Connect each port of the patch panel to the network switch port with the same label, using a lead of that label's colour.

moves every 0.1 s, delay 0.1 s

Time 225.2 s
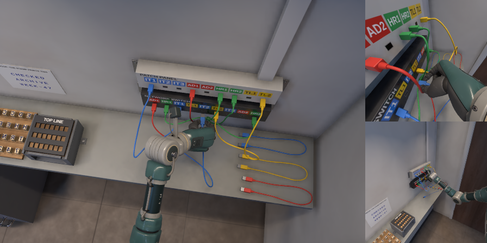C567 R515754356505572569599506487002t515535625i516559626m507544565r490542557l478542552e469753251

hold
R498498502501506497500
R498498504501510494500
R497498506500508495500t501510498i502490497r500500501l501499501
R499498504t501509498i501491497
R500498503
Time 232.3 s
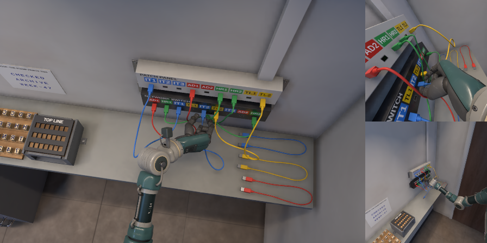C567 R514752354518539590597507478011t516528624i516565625m506544571r490540565l478539559e465764239

R493497446496494497500m500500502e516515450
R492498444496493497500i500499500e516511446
R492498444495492497500i500499500e516507444
R492499445494491497500m500499501e516502443
R491501449494490496500e517497443
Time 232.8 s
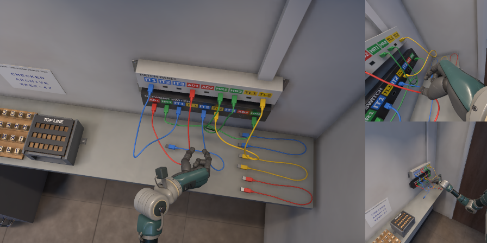C567 R510751325509546588599500489010t515529625i515565625m506544573r490540566l479539559e473770210

R489505463492488494500e520491451
R488509479490486494500e522486463
R489511492490485494500e523483475
R489513499490485493500
R489514503490484493500
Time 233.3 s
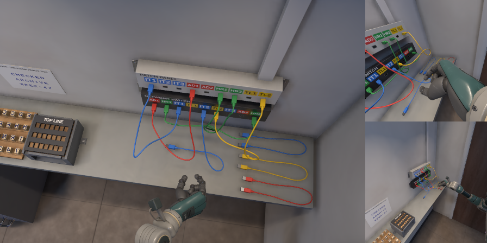C567 R504755311494559580599490514009t515529625i515564625m506543574r490540566l479539559e483763192

R489513505490484494500
R489513506490485494500
R489513507490485493500
R489513507490485493500
R489514507490485494500
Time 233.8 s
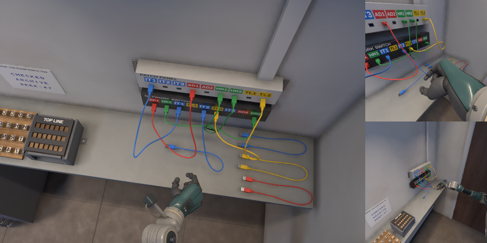C567 R499763314482575564589484544009t515529625i515564625m506543574r490540566l479539559e494753192

R488514507490484494500
R488513507490484493500
R488513508490485493500
R488514508490485494500
R489514510490485494500
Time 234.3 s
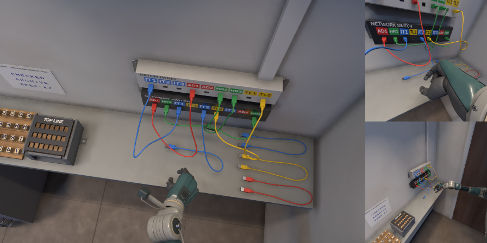C567 R493772317476587542570485569009t515529625i515564625m506543574r490540566l479539559e502744199

R489513512490485493500
R489514515490485493500
R491515519490485494500
R494515527491486494500
R497513535492488495500
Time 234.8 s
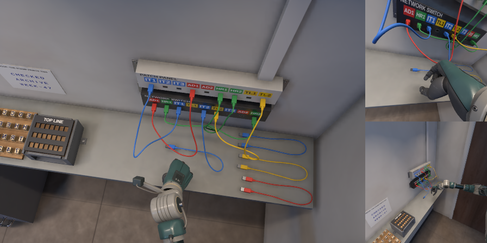C567 R488781325478596518547494588009t515529625i515564625m506543574r490540566l479539559e502742215

R500510538494491496500
R503508538496493497500
R504507538497494497500
R503506536497495497500
R501504522
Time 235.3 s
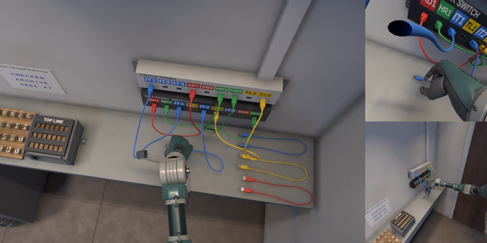C567 R490786346482598505532501595009t515529625i515564625m506543574r490540566l479539559e493742239

R500501507500499499500
hold
hold
hold
hold
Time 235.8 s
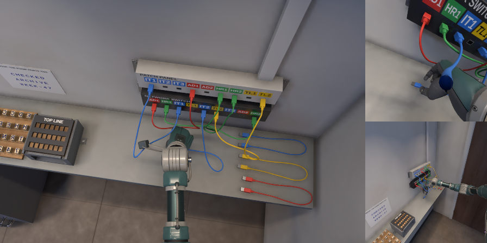C567 R490787349483598504530501595009t515529625i515564625m506543574r490540566l479539559e491742241

R499508501500498500500t500497500i500503500
R500517502500496500500
R500521503500495499500
R501521503500494499500
R500518502500495500500
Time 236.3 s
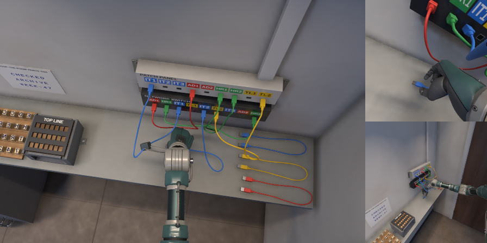C567 R491794351483599503525501597013t515527625i515567625m506543574r490540566l479539559e489743243

R499516501501497500500
R499513500
R499511499500499500500
hold
hold
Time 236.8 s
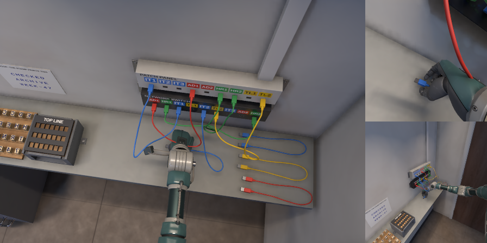C567 R491802352483598503520501598014t515526625i515567625m506543574r490540566l479539559e486745244

R499500499
hold
R498500499500500498500t500504500i500498500
R497498499499499493500t500507500i500495500
R495497499498498489500
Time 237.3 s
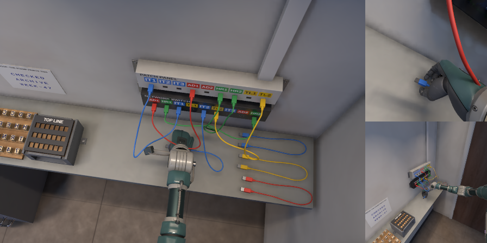C567 R491802351485599502520501598012t515527625i515566625m506543574r490540566l479539559e486745245

R496497499499499491500t500506500i500495500
Rt500505500i500495500
Rt500505500i500495500
Rt500502499i500498499
Rt501505498i501495498m500500499r500500498l500500499
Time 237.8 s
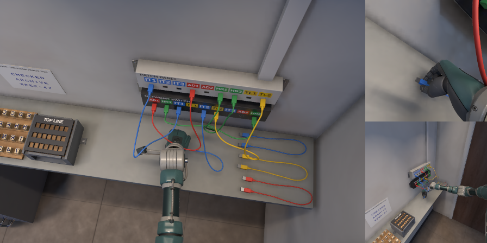C567 R491802351495600500519501598002t515535625i515561626m506543574r490540566l479539559e486745245

Rm500500497r500500497l501500498
Rt501506498i501495499l501500497
Rt500506499m500500497r500500497
hold
R499499499500500501500m500500498r500501498l500501499
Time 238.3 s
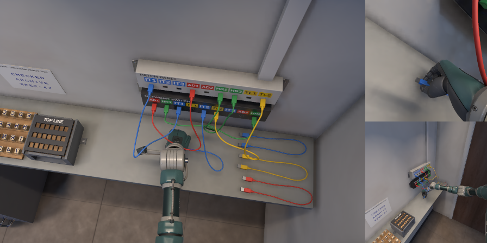C567 R491802351495600500519501598002t515535625i516560626m506543571r490540562l479539557e486745244

R500499499501500507500
R502500499502500514500
R503501498503500517500
R502500498504500517500
R502500498504500517500
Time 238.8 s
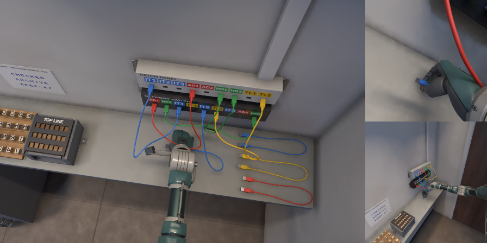C567 R491802351475597504518501598002t515535625i516560626m506543569r490541561l479540556e486745245

R502500498503500517500
R502501498503500517500
R501501499503500516500
R500501498502500510500
hold
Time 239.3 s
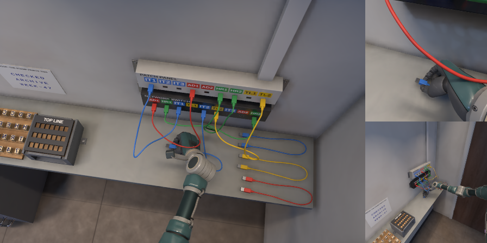C567 R491802351447584509518501598002t515535625i516560626m506543569r490541561l479540556e483744249

hold
Rt501507498i501493498m500500499l500500499
R498499497500501500500t502511496i502488496m500500498r500500498
R497492488500503500500t502515495i502485495m500500497r500500497l500501498
R496485476500504500500i502484495m500500497l500501498e522511459
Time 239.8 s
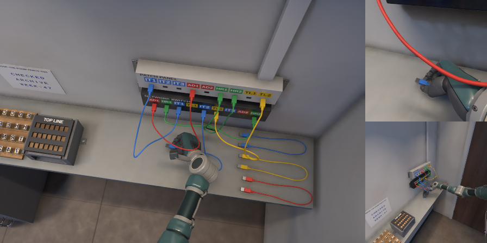C567 R491802351446584510519501598001t515536624i516560626m506544568r490541560l479540555e485746245

R494484462500506500500m500500497r499501497l500501498
R492487453500508500500l500501498
R490489449500510500500t502515495m500501498
R489489448500510501500r500501499
R488485448500510501500
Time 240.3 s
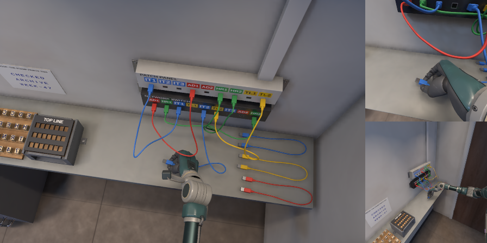C567 R488795329449584517533501594001t515536625i516559626m507544564r490542557l478542552e499747212

R488479451500511501500
R489467463500513501500
R490455477500515501500
R492448490500516501500
R494446496500516500500
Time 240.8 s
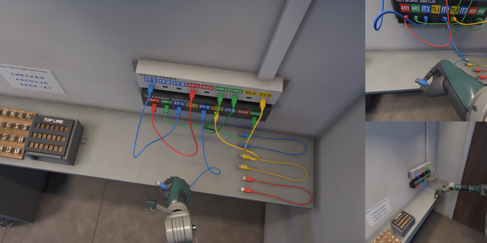C567 R484779310454584529555501584001t515536625i516559626m507545564r490543556l478542552e505739193

R495445499499516500500
R495444499499516501500
R495444499500515501500
R495445498500515500500
R495445499500515500500
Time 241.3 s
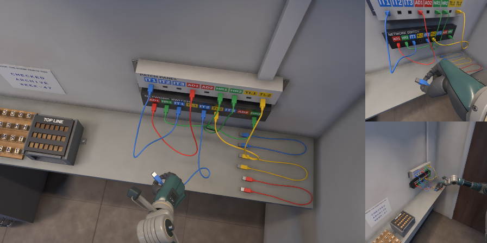C567 R482750310464584541577501564001t515536625i516559626m507545564r490543556l478542552e507737201

R495446501500516500500
R495451507499517500500
R496458515499518500500
R497467525499519500500
R498477532500519500500
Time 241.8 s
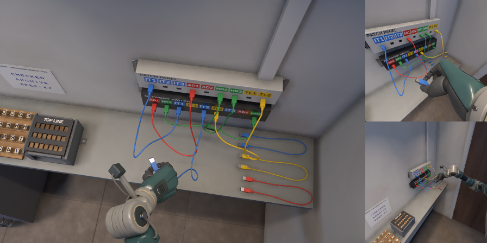C567 R481725315479584550593502537001t515536625i516559626m507545564r490543556l478542552e504733229

R499485539500518500500
R501492544500518500500
R502496546500517500500
R502499545500515499500
R503501542501513499500e477487531
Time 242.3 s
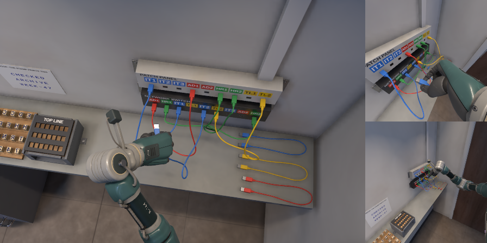C567 R483719338495585553600502505001t515536625i516559626m507545564r490543556l478542552e489728255

R503502540501511500500e479486527
R504503538501509500500
R504504536501508500500
R502503524
R500501509500502500500
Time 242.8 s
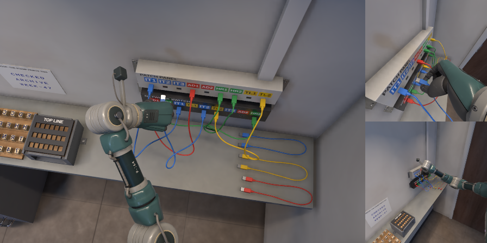C567 R485721359506584553599502486001t515536625i516559626m507545564r490543556l478542552e478721268

hold
R500500498501500499500
hold
hold
R498499499
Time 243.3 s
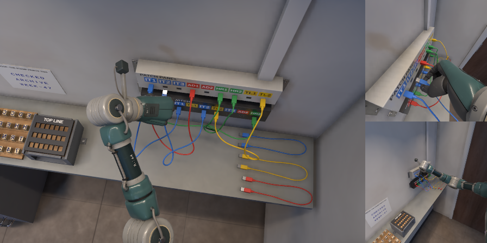C567 R486721360507584554599501486001t515536625i516559626m507545564r490543556l478542552e478721268

hold
R498499499499500500500
R499499501494500501500
R498498505487500501500
R498498507482500501500
R497498506481499500500
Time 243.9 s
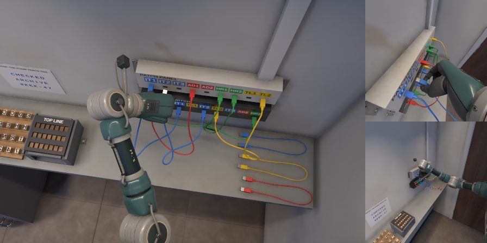C567 R485721361506590542599500486001t515536625i516559626m507545564r490543556l478542552e473714273

R498499503488499500500
R499499499496500500500
hold
R499498498
hold
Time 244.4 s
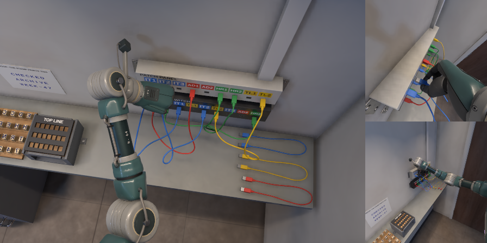C567 R485721362505596529599499486001t515536625i516559626m507545564r490543556l478542552e470710276

hold
R498499499504500499500
R499498499509499499500
R500498498512499499500
R500498498512499499500
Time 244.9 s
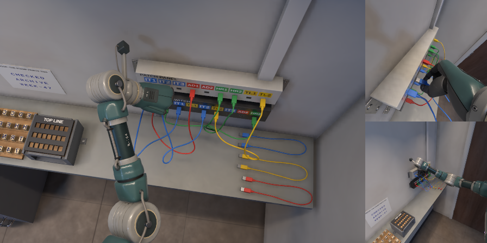C567 R485721362506593537599499487001t515536625i516559626m507545564r490543556l478542552e473714273

R499499500508499499500
R498499502
R498501502
R498503501
R499505500
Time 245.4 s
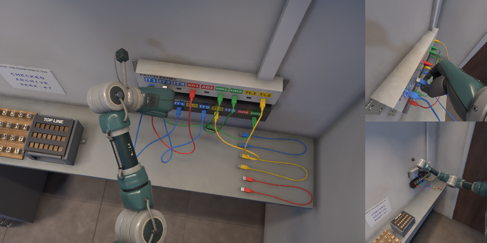C567 R485721363506589545599499488001t515536625i516559626m507545564r490543556l478542552e474717272

R499505500
R499501500
R498496499e501495501
R498494499
R499494500
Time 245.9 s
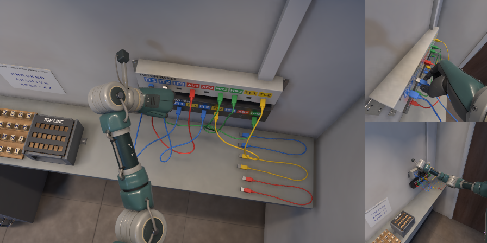C567 R486721363506589545599499488001t515536625i516559626m507545564r490543556l478542552e475716272

R498498501
R498501500
R498501500
R499499501
R499497501
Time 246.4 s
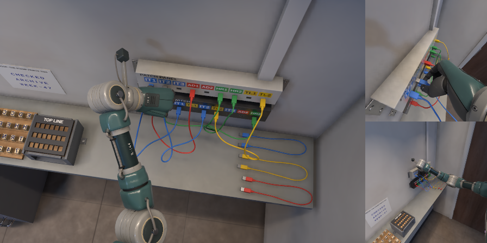C567 R486721364506589545599499488001t515536625i516559626m507545564r490543556l478542552e474716272

R498497501
hold
hold
R498499500501500500500
hold
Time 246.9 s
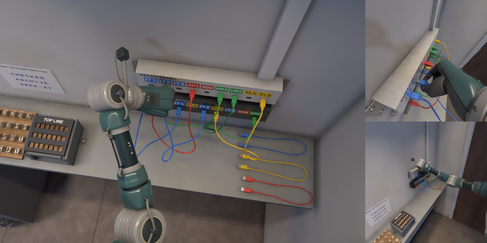C567 R486721364506589545599499488001t514536624i516560626m507545564r490543556l478542552e474715272

R498499501t504516494i503483493m500500499l500500499
R498499502t504517494i503482493
R498499504
R498499505
R497499504
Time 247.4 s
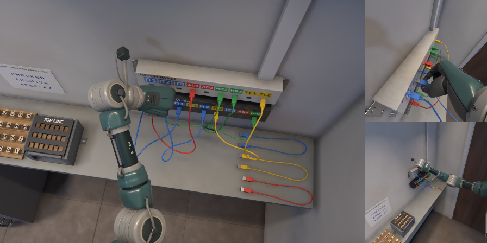C567 R486721365506589545599499487001t514536624i516559626m507545563r490543556l478542551e473715273

hold
R498499502
hold
hold
R497500500508501498500
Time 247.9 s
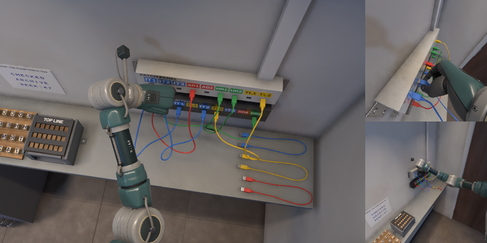C567 R486721365506589545599499487001t514536624i516559626m507545563r490543556l478542551e473715273

R496501500516503497500
R496502499519504497500
R496502499519504496500t505517494
R496501498520504496500
R496501498519504497500e507517488
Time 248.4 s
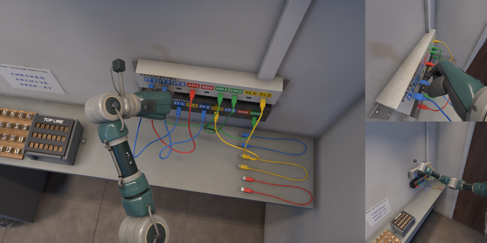C567 R485721366515573567598498481001t515536624i516559626m507545563r490543556l478542551e476726267

R497500499512502498500
hold
hold
R498499502502502500500t505520492i504479491
R499500503502503500500t506525490i505474488
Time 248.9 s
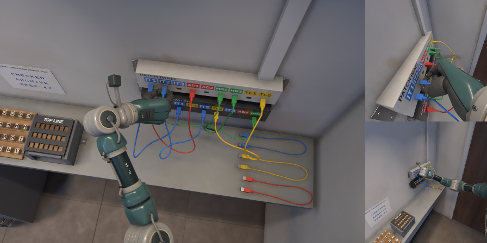C567 R485721366518562576597499478001t515536624i516559626m507545563r490543556l478542551e478728265

R499500504t506526489
R500500506501501499500i505473487
R500500507t507525489
R500500508
R500501508
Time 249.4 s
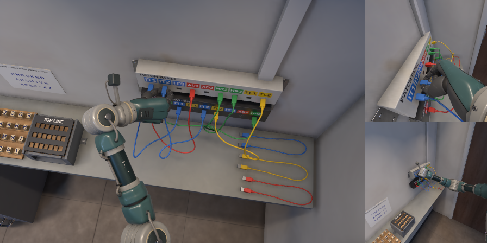C567 R486721367521561576597499474000t513537624i516559625m507545563r490543556l478542551e476728266

R500501509
Rt505526489i505474488
hold
hold
hold
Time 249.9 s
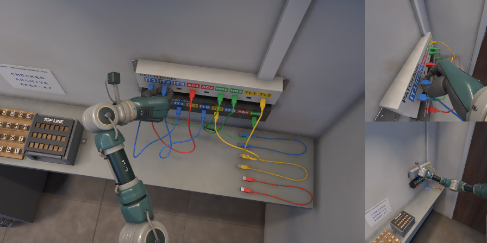C567 R486721367521561576597499474000t510538623i516560626m507545563r490543556l478542551e475727267

hold
R499501503t504513496i503486495
R499499499t501500500i500499500
R499499499t500499500i500501500
R498498498t500498500i499501500
R497495492t500498500i500501500
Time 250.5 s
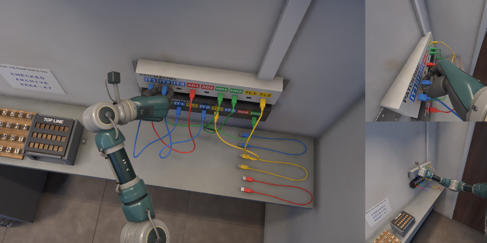C567 R485721368521561577597499475003t510536624i515563626m507545563r490543556l478542551e476728267

R496491483t500498500i500501500
R495488469t500497500i500503499
R493487458e518505483
R492488450t502496500i499501499m500499505r500499502l501498504e521506479
R492490449t504497501i500499500m500499506r500498506l500499503e519507479
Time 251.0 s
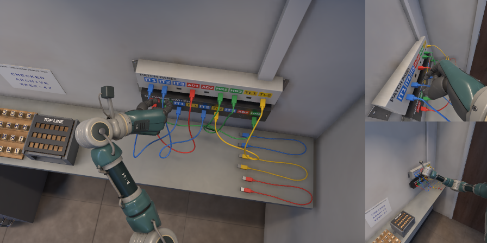C567 R483715351521560577597499475008t511532624i515566625m507544564r490542557l478541552e483730259

R493493459r500498506l501498506e513506484
R490492476500498500500r500499503l500500503e488522496
R494495481500499500500t501499500m500500502r500500502l500500503e457546503
R498500479499502500500m500500502r500500502l500500502e459543501
R499500478499502500500m500500502e472527498
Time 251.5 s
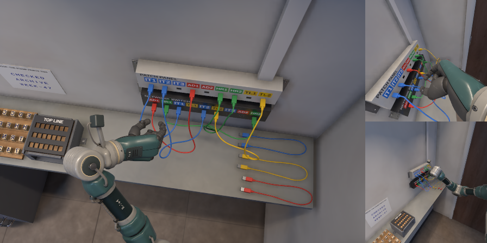C567 R480713336520561577597499476010t514529624i515565625m507543570r490541563l478540557e475744256

R498497481m500500502r500500502e477518499
R498498489m499500502r500500502l501500501e484511500
Rm499500502
R499500500m500500502
Rm500500502l500500501
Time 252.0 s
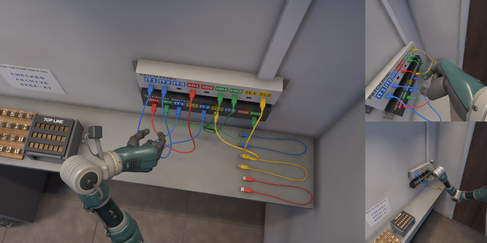C567 R480712331520561577597499475010t514529624i515565625m506543572r490541566l479539559e468749256

B500499500
B500493500
B500482500
B499470500
B499461500
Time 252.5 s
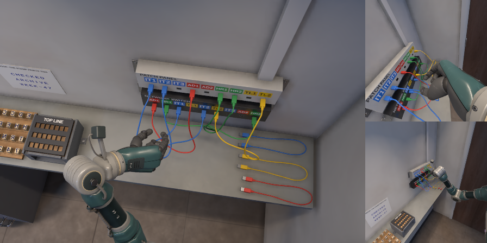C567 R486712330520561577597499475010t514529624i515565625m506543574r490541566l479539560e475749255

B499455499
B499453499
R498499499 B499454500
B499458500
B499465500
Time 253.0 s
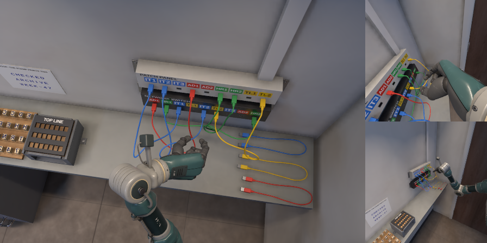C567 R511712325520561577597499475010t514529624i515565625m506543574r490541566l479539560e499749251

B499474500
B500484500
hold
hold
hold
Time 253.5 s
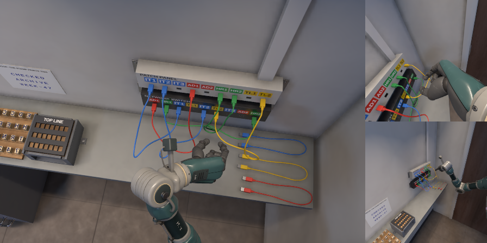C567 R518712324520561577597499475010t514529624i515565625m506543574r490541566l479539560e506749250

hold
hold
hold
hold
hold
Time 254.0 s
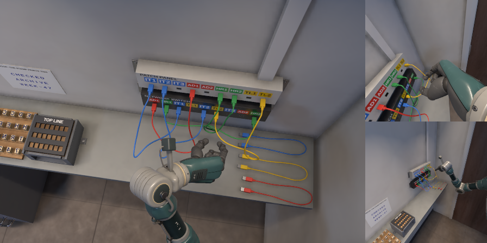C567 R518712324520561577597499475010t514529624i515565625m506543574r490541566l479539560e507749249

R508513490499492500500t501498500i500501500e499519480
R519527481499485499500t501497500i500503500e506532458
R525534475499482499500
R524533475499481499500m500500501
R522532477498481499500
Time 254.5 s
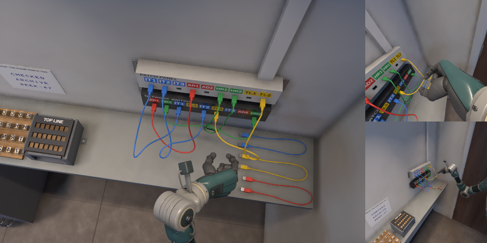C567 R527725316501562578600498500014t515526624i516567625m506543574r490541566l479539560e511762228

R522532479498481499500
R522533482498482499500
R522533485499482499500
R522533489499481499500e514497451
R522533492499481499500e516491459
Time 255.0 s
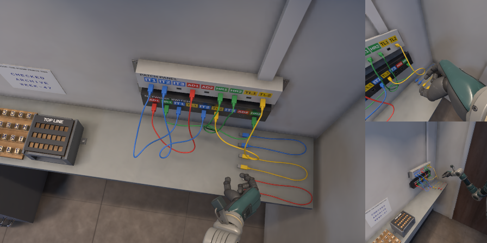C567 R539743307475565572594497535014t515526624i516567625m506543575r490541566l479539560e519765199

R522532496498482499500
R522533499498482499500
R522533502499481499500
R521533504499481500500
R521533506499482499500
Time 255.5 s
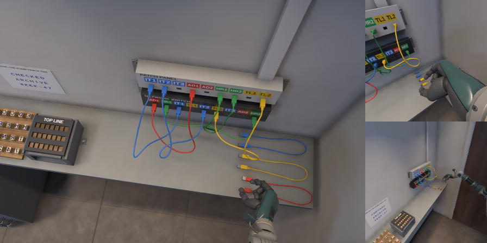C567 R550762307453567557576498565014t515526624i516567625m506543575r490541566l479539560e528757188

R521533506499482499500
R521534506498482499500
R520534506498482499500
R517535505498481499500
R513537504499481498500
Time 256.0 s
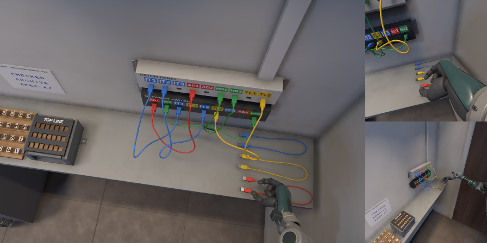C567 R561780309437569536550500587014t515526624i516567625m506543575r490541566l479539560e534751202

R507538502499482498500
R501536501498484499500
R498522500499491499500
R498507499500497499500
hold
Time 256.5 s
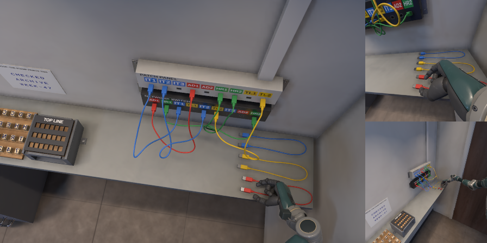C567 R563794310432570521530500595014t515526624i516567625m506543575r490541566l479539560e533747219

hold
hold
hold
hold
R498498498
hold
